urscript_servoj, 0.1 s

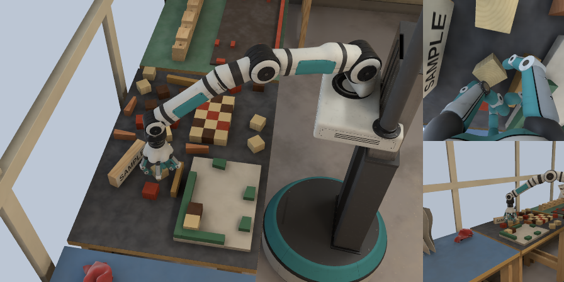R joints -28 74 48 0 58 -115, 692 337 46, 0 0 -100, -79 61 0, 39, tips 0 28 100, 39 -13 147, 16 22 109, -16 22 109, -38 -12 147. Torso joints 771. Base. Camera 220 1347 1467, 17 -63 -76, -97 -25 -1
servoj([-0.4874, 1.2842, 0.8434, 0.0052, 1.0110, -1.9992])
rq_move(192)
set_thumb([0.000, 0.028, 0.100])
set_index([0.039, -0.013, 0.147])
set_middle([0.016, 0.022, 0.109])
set_ring([-0.016, 0.022, 0.109])
set_little([-0.038, -0.012, 0.147])
set_torso([0.771])
set_base([0.000, 0.000, 0.0000])

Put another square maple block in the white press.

servoj([-0.4872, 1.3018, 0.8377, 0.0054, 0.9970, -1.9994])
rq_move(193)
set_index([0.038, -0.013, 0.147])
set_base([0.000, 0.000, -0.0001])
